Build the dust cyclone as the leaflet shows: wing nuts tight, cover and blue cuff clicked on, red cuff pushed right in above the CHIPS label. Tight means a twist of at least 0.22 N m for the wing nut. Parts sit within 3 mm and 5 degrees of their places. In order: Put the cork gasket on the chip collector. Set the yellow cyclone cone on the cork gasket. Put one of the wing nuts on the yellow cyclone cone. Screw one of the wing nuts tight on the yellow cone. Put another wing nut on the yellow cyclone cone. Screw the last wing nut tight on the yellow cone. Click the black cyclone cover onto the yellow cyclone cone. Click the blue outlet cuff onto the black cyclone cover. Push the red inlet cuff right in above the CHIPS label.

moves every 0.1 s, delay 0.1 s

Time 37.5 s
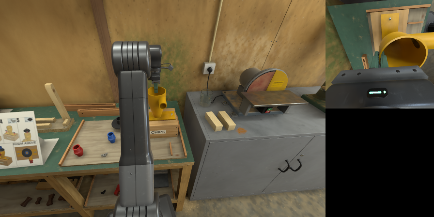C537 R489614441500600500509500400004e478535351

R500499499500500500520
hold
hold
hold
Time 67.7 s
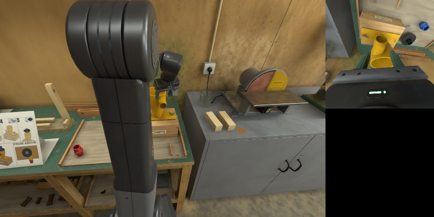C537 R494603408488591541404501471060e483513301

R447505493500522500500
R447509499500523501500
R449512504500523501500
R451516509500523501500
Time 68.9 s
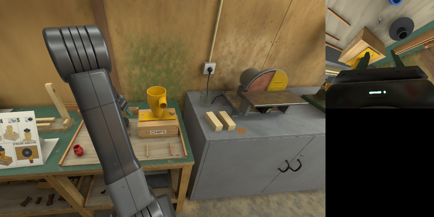C537 R446639413524590535416500555060e455525328

R497555496500509501500
R497552496500509501500
R497547496500508500500
R498537497500506500500
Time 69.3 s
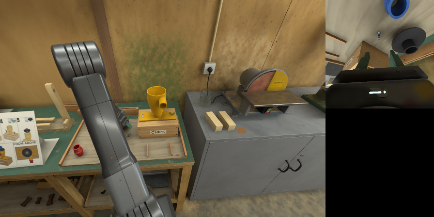C537 R444659412528591532424500564060e448533338

R499526498500504501500
R500513499
R500504499
hold
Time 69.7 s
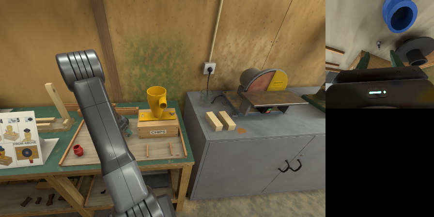C537 R443669412529591531427500568060e444540345

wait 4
R502499500
hold
hold
hold
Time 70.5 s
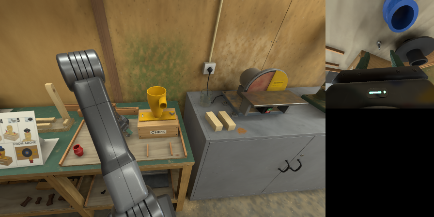C537 R444668412529591531427500568060e444540345

R501510499500500500482
R501521499
R501524499
R501519499
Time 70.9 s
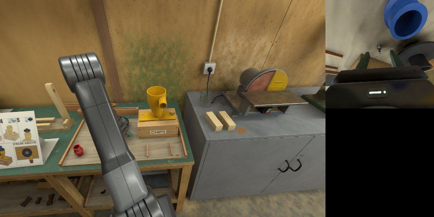C537 R444675412529591531427500568060e442544349

R501511499
hold
hold
hold
hold
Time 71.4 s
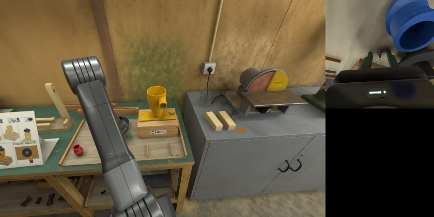C537 R444678412529591531427500568042e441546351

hold
R501499499500500500460
R501499499500500500460
R501499499500500500460
R500500499501500500460
hold
R501499499500500500500
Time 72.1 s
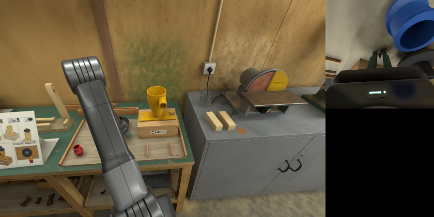C537 R444678412529591531427500568016e441546351

hold
hold
R501493500
R502481502
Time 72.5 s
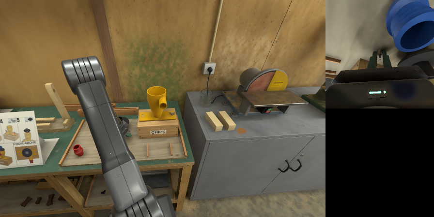C537 R444678412529591531427500568016e442545351

R505468505500502500500
R508457508500504500500
R512453512500507500500
R518453516500512500500
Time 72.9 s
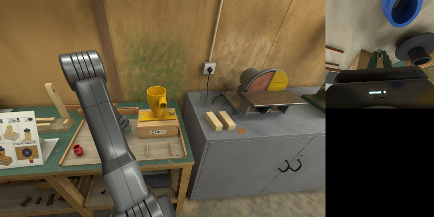C537 R447664415530591530429500571016e447537344

R524455518500516499500
R529458518500518499500
R532461516500517500500
R533466514500515500500
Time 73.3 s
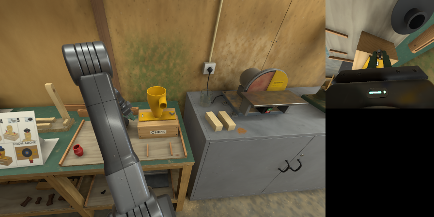C537 R455647422535591523445500583016e453533342

R528477511500512499500
R521494507500507499500
R513506503
R506508500
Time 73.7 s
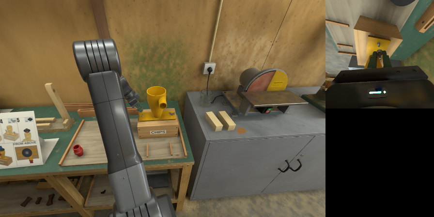C537 R468639427539591516460500592016e459533344

R501507499
R500506499
R501505499
hold
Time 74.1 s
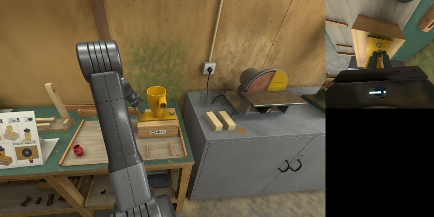C537 R468642427539591517460500592016e459534345

R500501499
hold
hold
hold
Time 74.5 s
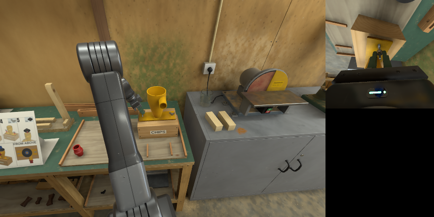C537 R468643427539591517460500592016e459534345

R500500499
R499502499
R498504498
R499505498
R500504499
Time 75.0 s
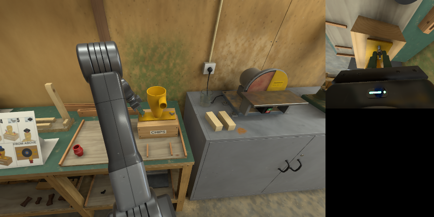C537 R468644427539591517460500592016e458535346

R501502499
R501501499
R501501499
hold
R501503500
R501505499
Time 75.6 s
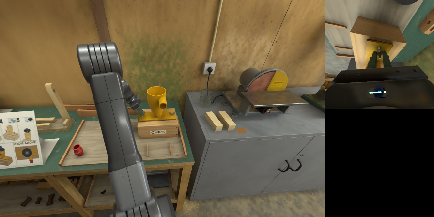C537 R468645427539591517460500592016e458535346

R500506499
R500503499
hold
hold
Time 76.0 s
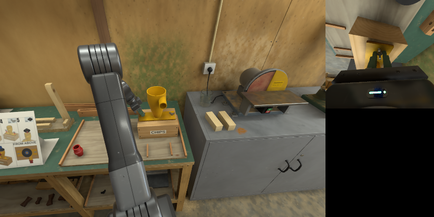C537 R468647427539591517460500592016e458536347

R499500499500500500540
R499500499500500500540
R499500499500500500540
R500500499500500501540
R500500499500500501540
R500499499500500500540
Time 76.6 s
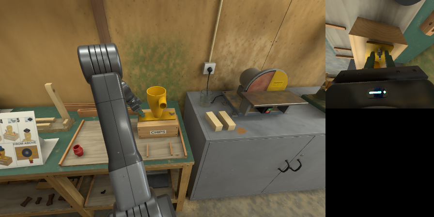C537 R468647427539591517460500592039e458536347

R500499499500500500540
R500499499500500500540
R501499499501500500540
R501499499501500500527
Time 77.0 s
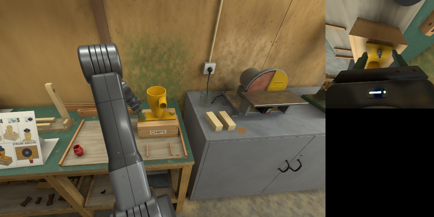C537 R468647427539591517460500592094e458536347

hold
R500499499
hold
hold
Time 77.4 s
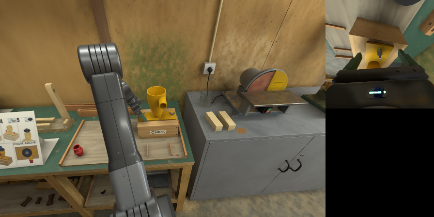C537 R468647427539591517460500592110e458536347

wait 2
R499500500499500501500
R496500502497498503500
R493500505494495506500
R490499507492493508500
